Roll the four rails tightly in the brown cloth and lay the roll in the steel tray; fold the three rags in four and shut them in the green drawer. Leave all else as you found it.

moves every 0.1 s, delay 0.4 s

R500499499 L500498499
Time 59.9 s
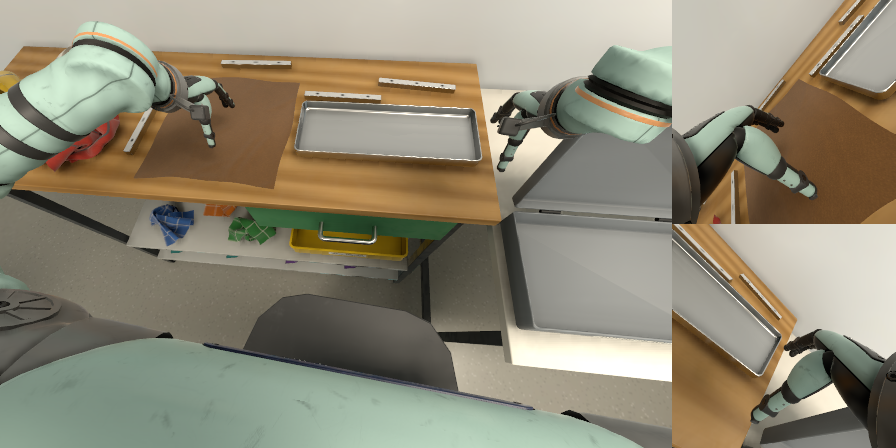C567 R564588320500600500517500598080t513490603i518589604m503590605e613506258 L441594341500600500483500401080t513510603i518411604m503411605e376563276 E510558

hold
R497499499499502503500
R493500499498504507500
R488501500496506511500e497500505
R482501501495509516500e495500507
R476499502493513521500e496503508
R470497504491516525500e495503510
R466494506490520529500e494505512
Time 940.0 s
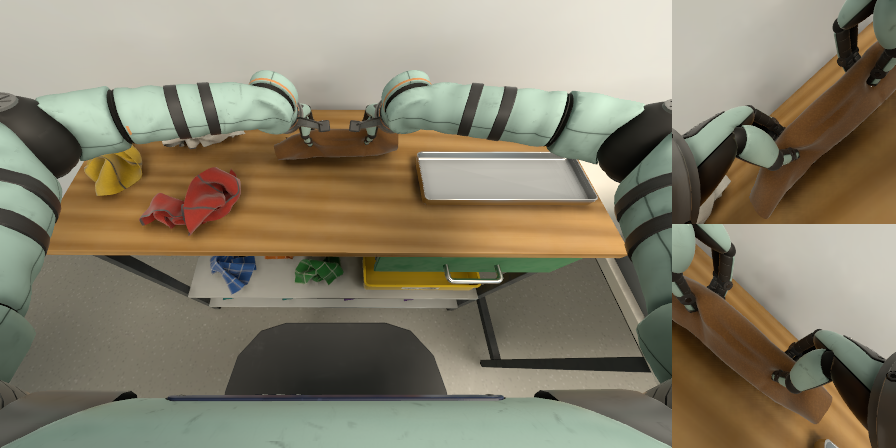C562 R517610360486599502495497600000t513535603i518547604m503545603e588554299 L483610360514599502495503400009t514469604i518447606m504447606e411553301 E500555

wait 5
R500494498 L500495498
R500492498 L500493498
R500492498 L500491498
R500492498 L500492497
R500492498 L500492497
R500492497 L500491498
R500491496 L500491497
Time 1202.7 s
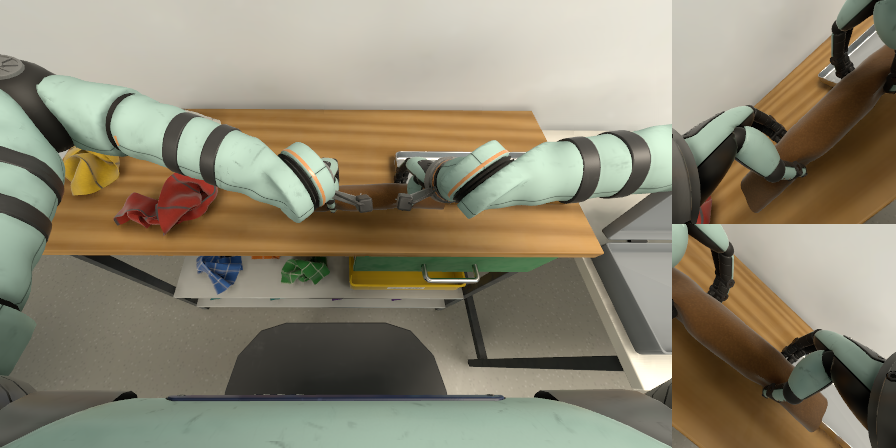C562 R531604318486599502495498600038t513514605i519565606m504565606e609544285 L498604318514599502495503400039t513489605i516438605m503438606e416545305 E500555

B500436500
B500438500
B500443500
B500450500
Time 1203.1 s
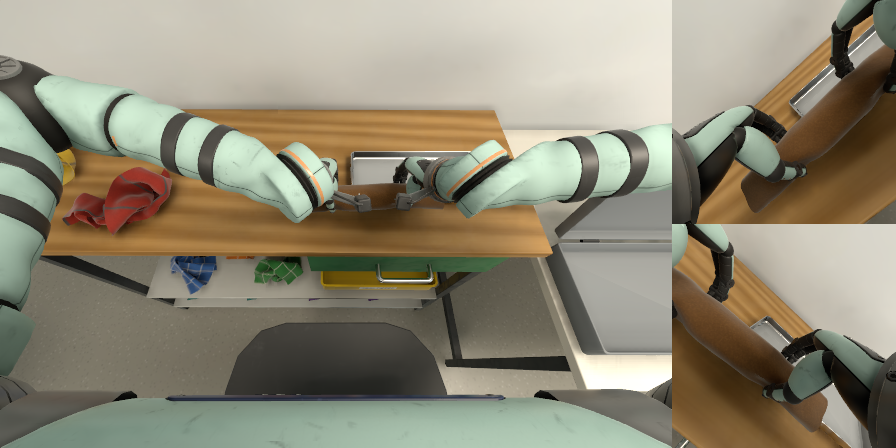C562 R530604318486599502495498600038t513514605i519565606m504565606e610544285 L497604318514599502495503400039t513489605i516438605m503438606e417545304 E500555

B500458500
B500468500
B500478500
B500489500
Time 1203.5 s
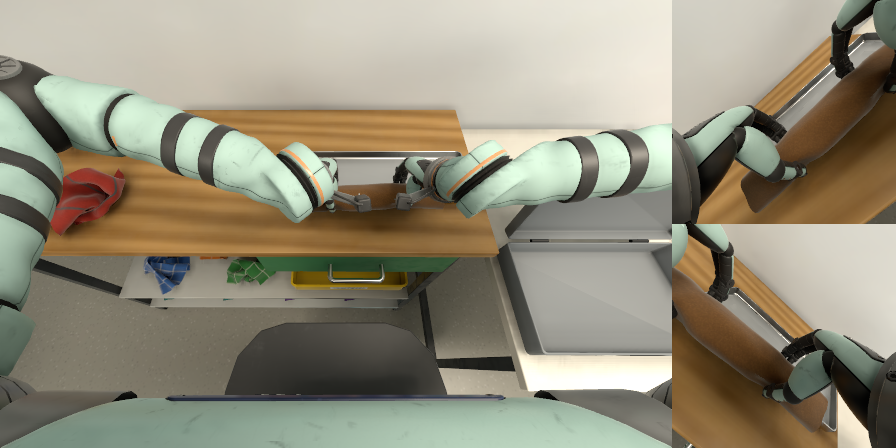C562 R529604318485599502495498600038t513514605i519565606m504565606e606544285 L496604318514599502495503400039t513489605i516438605m503438606e413545304 E500555

hold
hold
hold
hold
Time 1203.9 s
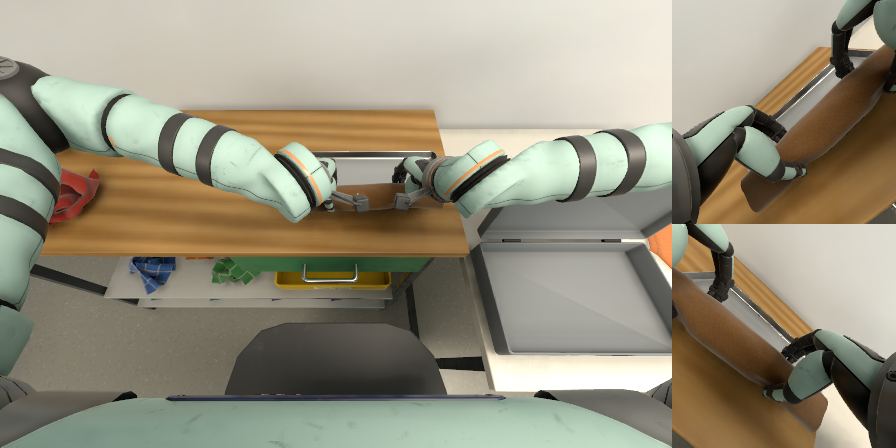C562 R529604318485599502495498600038t513514605i519565606m504565606e608544285 L496604318514599502495503400039t513489605i516438605m503438606e415545304 E500555

hold
hold
hold
hold
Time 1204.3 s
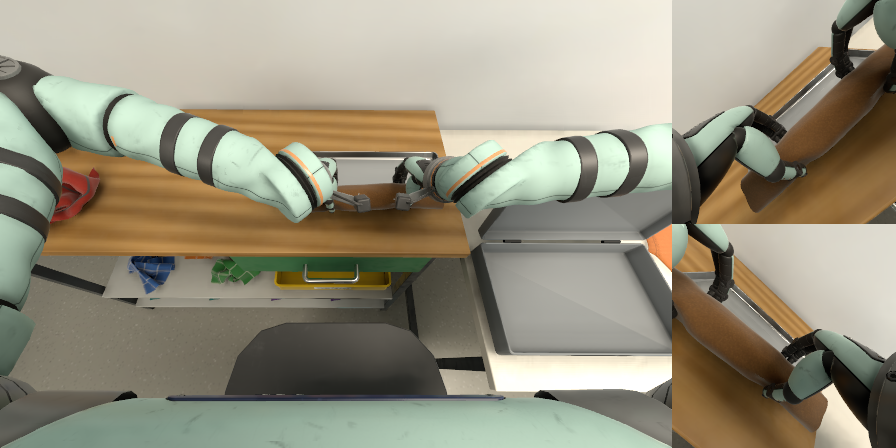C562 R530604318486599502495498600038t513514605i519565606m504565606e611544285 L497604318514599502495503400039t513489605i516438605m503438606e418545304 E500555

hold
hold
hold
R500499497 L500499497
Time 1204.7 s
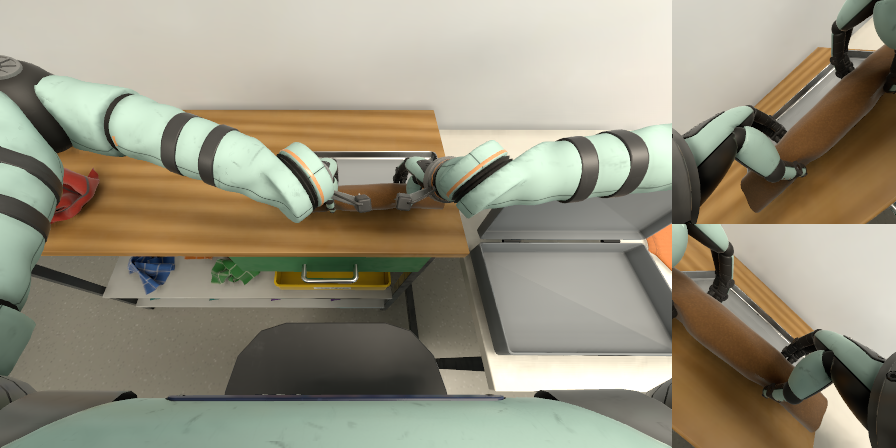C562 R530604318485599502495498600038t513514605i519565606m504565606e610544285 L497604318514599502495503400039t513489605i516438605m503438606e417545304 E500555

R500502495 L499502495
R500503494 L499503494
R500502494500499499500 L499503494
R500502494 L499503494500499500500
R500503495 L499503495
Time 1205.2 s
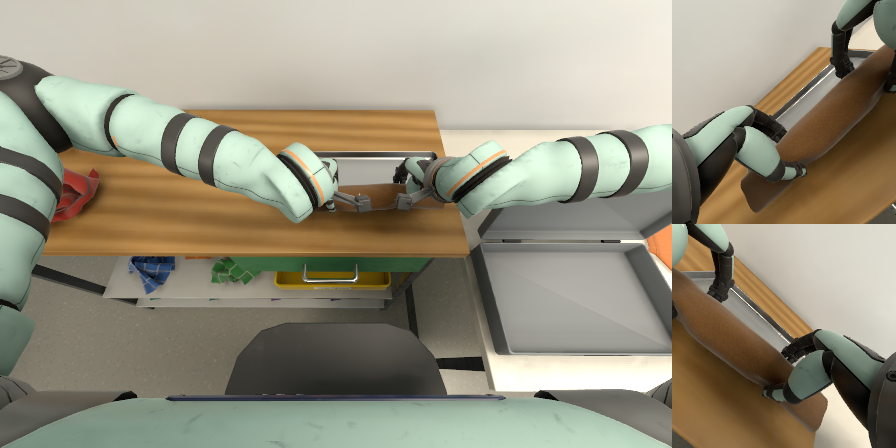C562 R530604318486599502495498600038t513514605i519565606m504565606e610544285 L497604317514599502495503400039t513489605i516438605m503438606e417546304 E500555

R500504496 L499504497
R500504498 L499504499
R500504499 L499504500
R500505499 L498505500
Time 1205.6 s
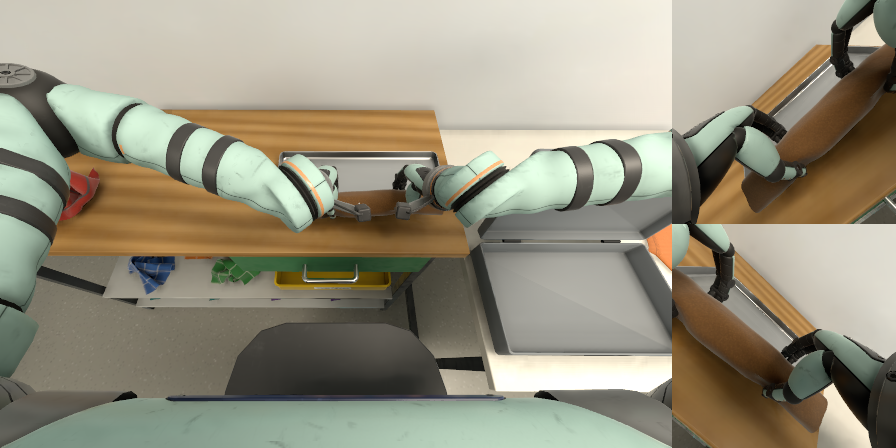C562 R530607316486599501494498600038t513514605i519565606m504565606e610546285 L497607315514599502496503400039t513489605i516438605m503438606e418548305 E500555

R500505499 L498505499
R500503500501499500500 L499504500
R500501504 L499501504
R500499508 L498499508
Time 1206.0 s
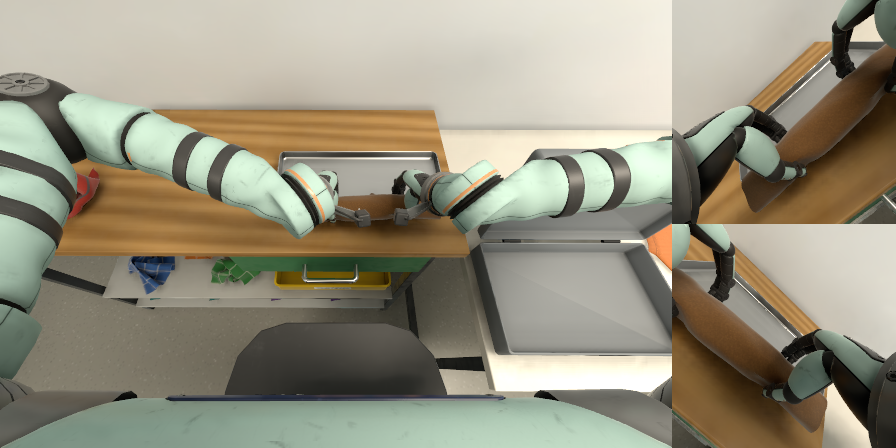C562 R530610316486599501494498600038t513514605i519565606m504565606e610548285 L497610315514599502496503400039t513489605i516438605m503438606e418550304 E500555

R499497510 L498498511
R499497511 L498498511
R499497511 L498497510
R500497510 L499497510
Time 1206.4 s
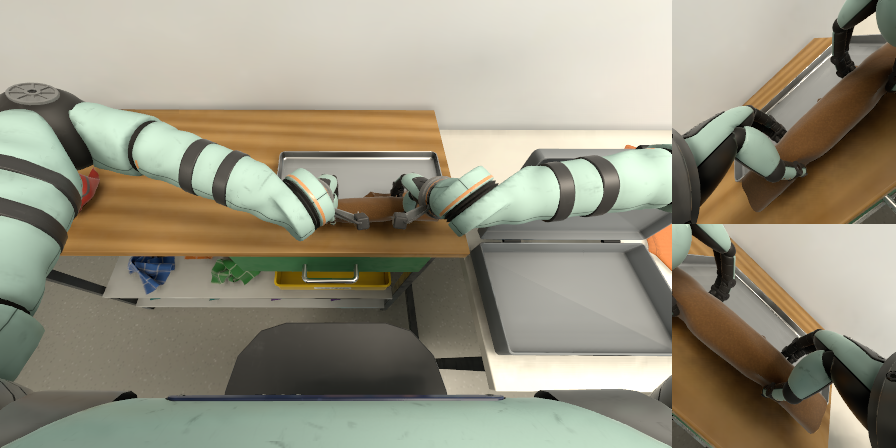C562 R530613317486599502493497600038t514514605i519565606m504565606e610551285 L497613316514599502496503400039t513489605i516438605m503438606e418552304 E500555

R500497510 L499497510
R500497510 L499497511
R500497510 L498497511
R500497511 L498497511
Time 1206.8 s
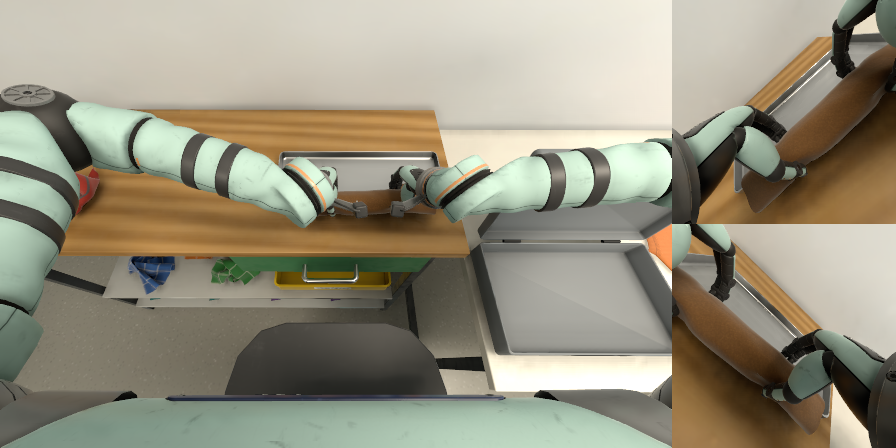C562 R530613322486599501493498600038t514514605i519565606m504565606e609550285 L497613321514599502496503400039t513489605i516438605m503438606e417552304 E500555

R500497511 L498497511
R500497510e495497504 L499497510
R500497510e495497504 L499497511
R500497511e496499503 L498497511
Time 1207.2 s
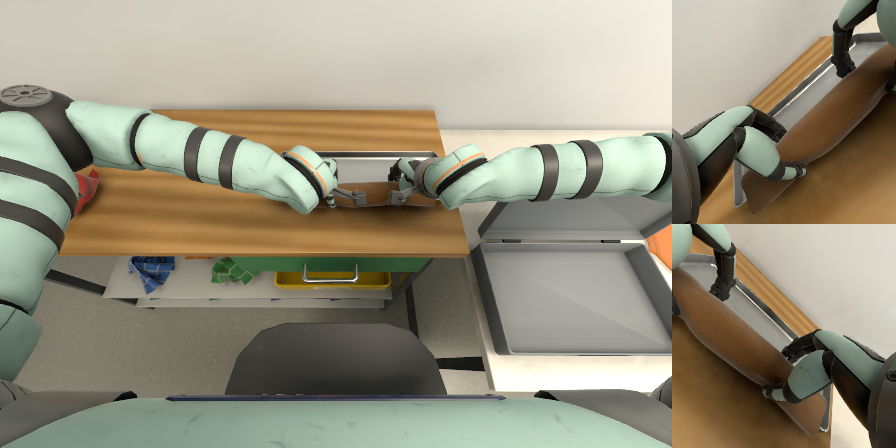C562 R530613327486599501493498600038t514514605i519565606m504565606e608550286 L497613326514599502496502400039t513489605i516438605m503438606e417552304 E500555

R499496511e496500503 L498497511
R500497510e496500503 L498498510
R500499507e496501503 L499499507
R500500505e497502502 L499500505
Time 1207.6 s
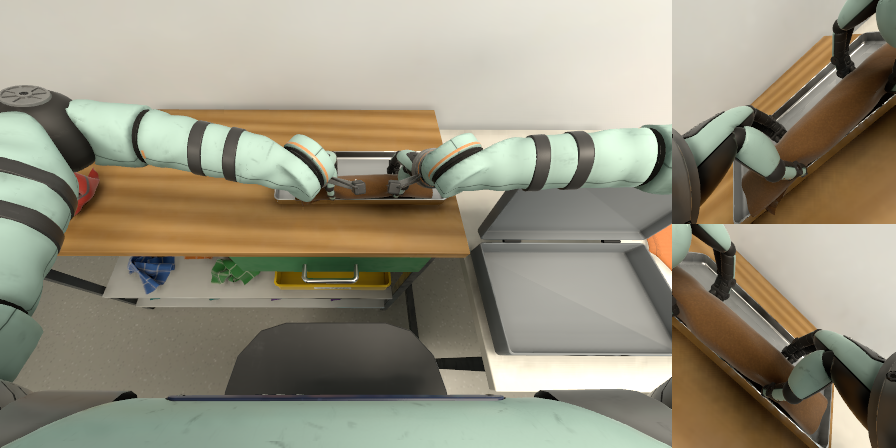C562 R530614333486599501493498600038t514514605i519565606m504565606e606550288 L497614332514599502496503400039t513489605i516438605m503438606e417552303 E500555

R500501504e497503502 L499501504
R500501503e497503502 L499502503
R500501503e497504502 L499502503
R500501503e497503502 L499501503
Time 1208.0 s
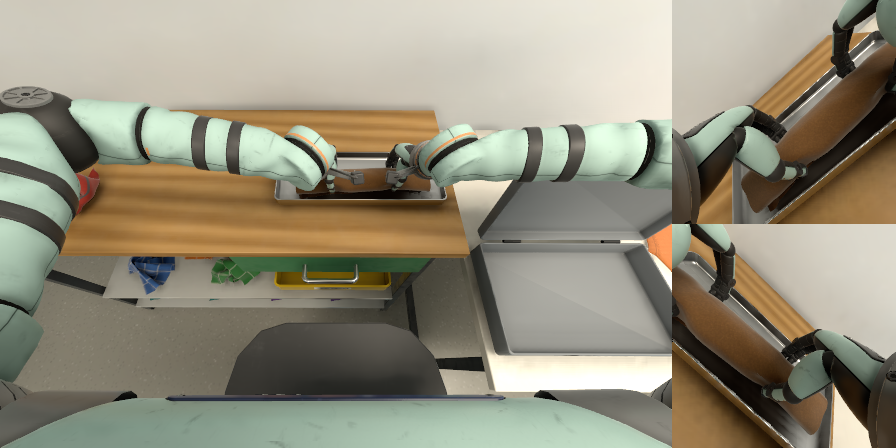C562 R530615337486599501493498600038t514514605i519565606m504565606e605550289 L497614336514599502496502400039t513489605i516438605m503438606e417553304 E500555

R500502503e497503502 L499502504
R500501504e496503502 L499502504
R500501504e496503502 L498502504
R499501504e496503502 L498501504
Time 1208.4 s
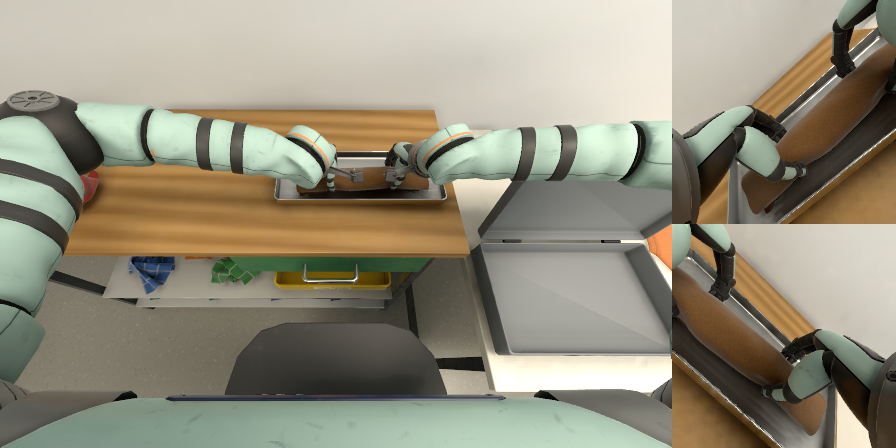C562 R530617339486599501493498600038t514514605i519565606m504565606e604552289 L497616339514599502496503400039t513489605i516438605m503438606e418554303 E500555

R500501504e497503502 L499501503
R500499504e497502502 L499500503
R500499503e497502502 L499499504
R500499503e497501502 L499499503
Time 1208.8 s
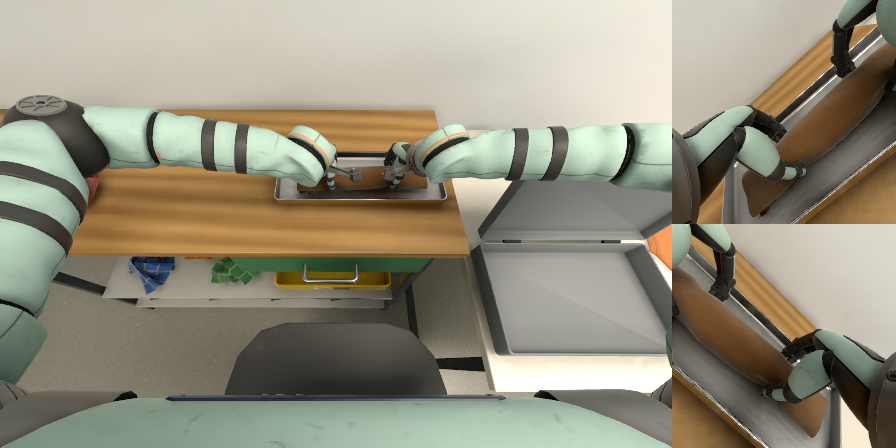C562 R530619341486599501493498600038t514514605i519565606m504565606e604553290 L497619341514599502496503400039t513489605i516438605m503438606e418556303 E500555

Re497501502 L499499501
hold
hold
hold
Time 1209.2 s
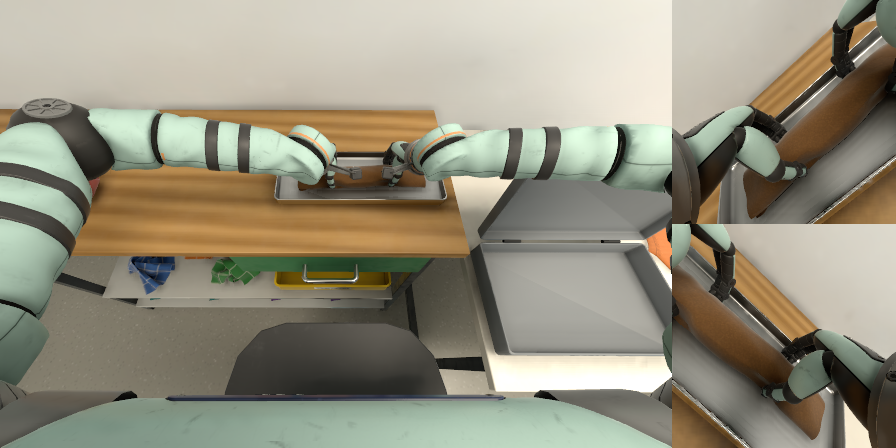C562 R530620344486599502493498600038t514514605i519565606m504565606e603554290 L497620343514599502496503400039t513489605i516438605m503438606e419556304 E500555

Rt503539486i498474493 L499499499t503461487i501525492m501517494
Rt501527493i499481496m499489497 Lt502471493i501517496m501511496
Rt500509498i499494499m499496499 L499498499t500488498i501504499m501502498
Rt499501500i500500499m500500499 Lt499496500i500498500m500497499
Rt499501499 Li500498500
Lt499496500
Rt499502499i500499500 Lt499496500
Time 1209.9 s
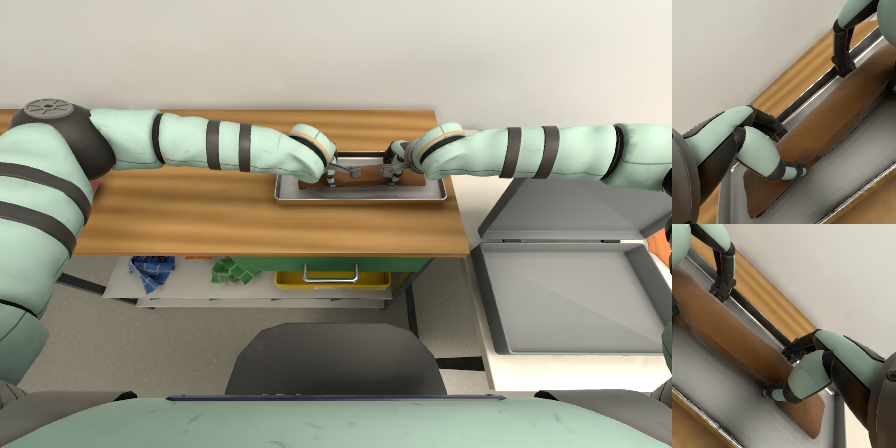C562 R530620344486599502493497600038t513514605i518565606m504565606e603554291 L497620344514599502496503400039t514489605i518438605m503438606e419557304 E500555

Rt499501499i500501500m500502500 Lt499497499i500499499m500498499
Rt499500500
Rt499498500i500503500m500504500 Lt499500499i500497499m500496499
R499497499t500497500 Lt499501500i500496500m500497500
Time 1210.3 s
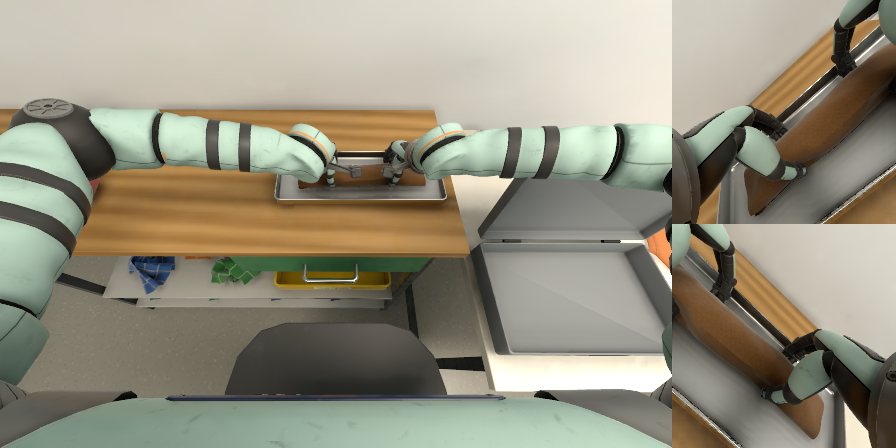C562 R530620344486599502493497600041t513512604i518566605m504565605e603554291 L496620344514599502496503400041t513488605i518434606m503434606e419556304 E500555

Rm500502500 Lt500502500i500497500
Li500499501m500500501
Rt500497500i500502500m500502500 Lt501504500i500499500m500498500
Ri500503500 Li500499500m500498500
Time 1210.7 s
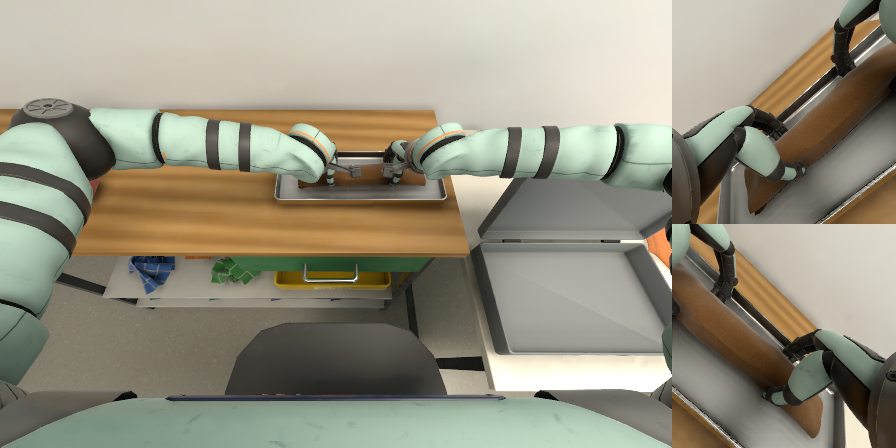C562 R530620344486599502493497600043t512512604i518567605m504567605e603554291 L496620344514599502496503400043t512488604i518433605m503432605e419556304 E500555

hold
hold
Rt500498500i500502500m500502500 Lt500502500i500498500m500498500
Rt501497500i500503500m500503500 L499497499t500503500i500497500m500497500
R500497499i500501500m500502500 Lt500502500i500498500m500499500
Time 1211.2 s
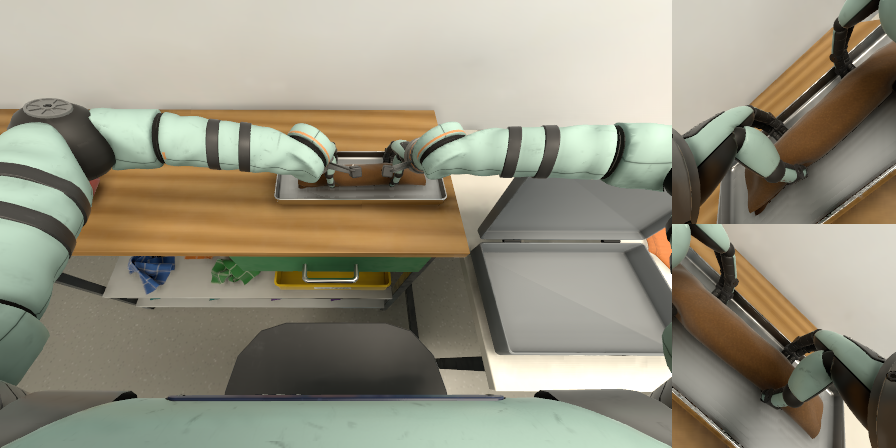C562 R530620344486599502493497600049t512508604i518570605m504571605e603553291 L496620344514599502496503400049t513491604i518429605m503429605e419556304 E500555

Rt500496500i500504500m500504500 L500497498t500505500i500496500m500496500
R499497499t500498500i500501500m500502500 L500496498t500502500i500498500m500499500
R499493498t500497500i500503500m500503500 L500493499t500503500i500497500m500497500
R499489498i500501500 L499489499
R500488499i500502500 L499487499t500502500e500490501
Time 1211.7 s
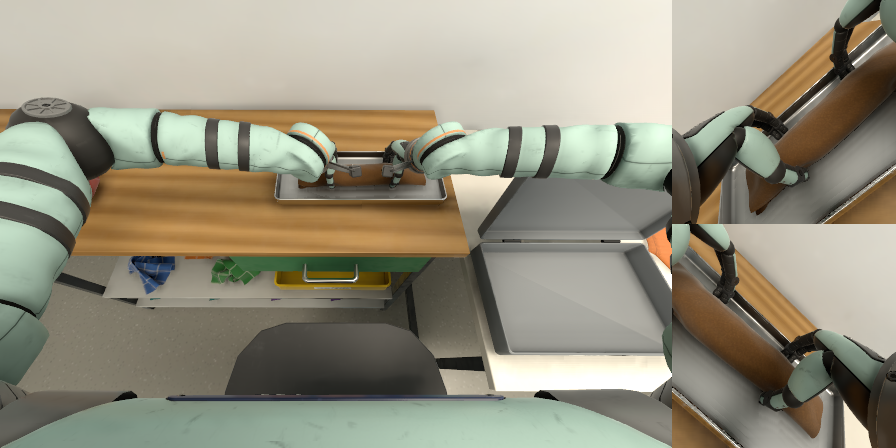C562 R530620344486599502493497600055t513506604i518574605m504573605e603553291 L496620344514599502496503400055t513494604i518427605m503426605e419556304 E500555

R500487499 L500488499i500499500
R500487499m500501500 L500488499
R500488499t500499500 L500487499m500499500
R499488499 L500487499
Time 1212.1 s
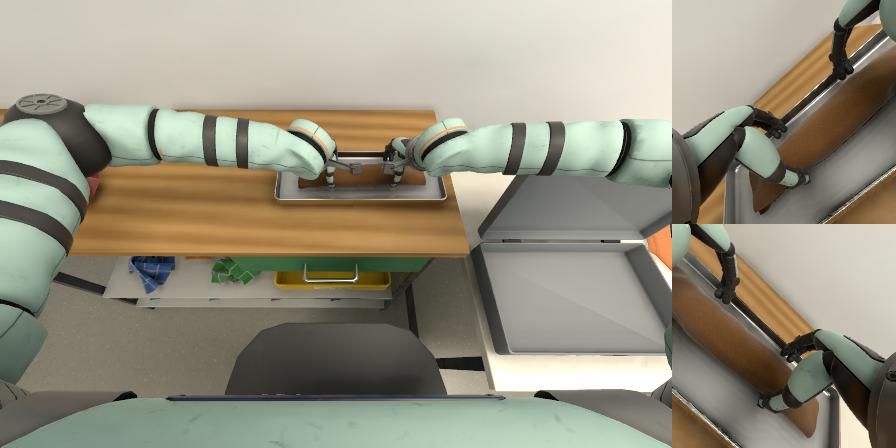C562 R530617344486599502493497600061t513503604i518576605m503576605e603552291 L496617344514599502496503400061t513497604i518424605m503424605e418555304 E500555

R499488499 L499488499
R499491499 L499492499
hold
hold
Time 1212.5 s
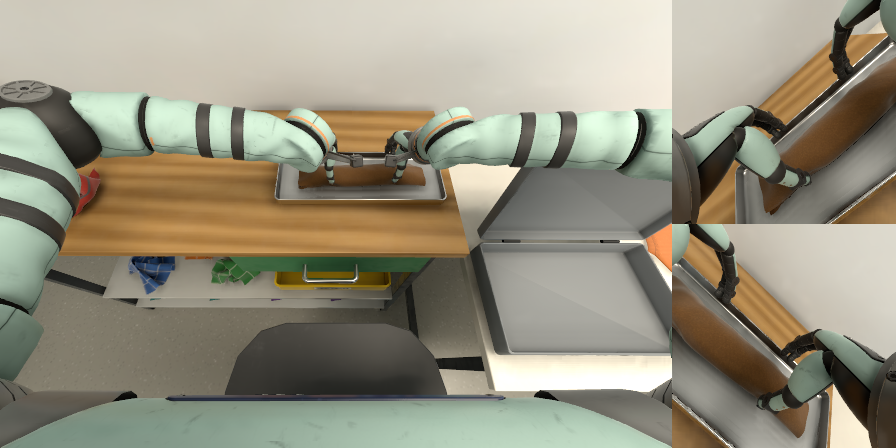C562 R530612344486599502493497600063t513502604i518577605m503577605e604548291 L496612344514599502496503400063t513498604i518423605m503423605e418550304 E500555

R500499499
hold
hold
R501493496502501500500t500502500i500499500m500498500 L494493496501501500500t500499500i500501500m500501500
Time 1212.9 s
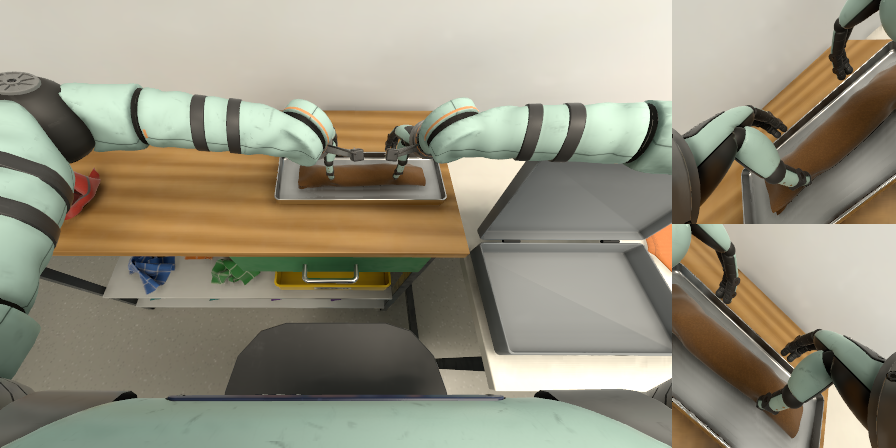C562 R530610344486599502493497600063t513501604i518577605m503577605e604547290 L496610344514599502496503400063t513498604i518423605m503423605e418549304 E500555

R502488493503501499500t500504500i500496500m500497500 L488488493502502501500t500498500i500502500m500503500
R502486492504500499500t500507500m500498500 L486486492502502501500t500494500i500504500m500502500
R502486492504500499500t500515500i500491500m500496500 L486486492501502501500t500497500m500502500
R503486493504500499500t500502500i500499500m500499500 L487486492501502501500t500494500i500504500m500502500
R502486493504500500500t500510500i500493500m500495500 L487486493502502501500t500499500i500502500m500503500
R502486492504500499500t500497500i500499500 L487487493502503501500t500496500i500503500m500501500
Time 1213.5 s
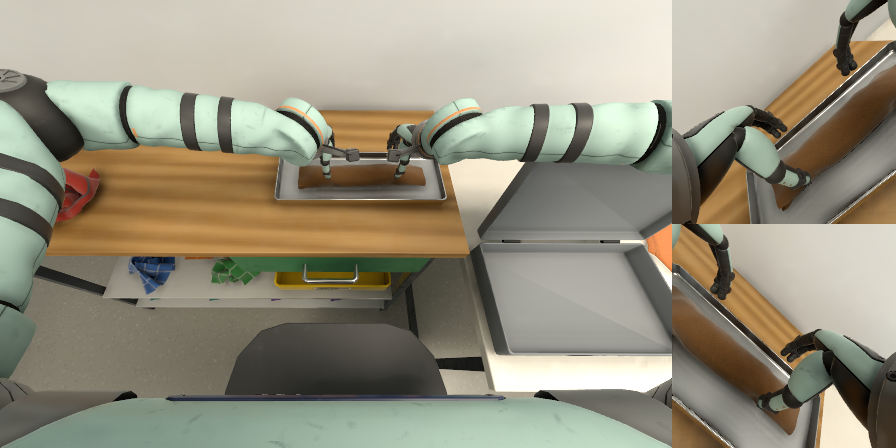C562 R531608343487599504494495600060t513503604i518576605m503576605e605546289 L494607343513599503495504400062t513498604i518424605m503423605e415548303 E500555

R502486492504500499500t500499500i500497500m500498500 L487487492t500499500m500502500
R502486492504500499500t500499500 L486486492501502501500t500496500i500503500
R503487493503500499500t500499500m500497500 L487487493501502501500t500501500i500500501m500503500
R501492495502500500500 L492492495t500501500i500499500
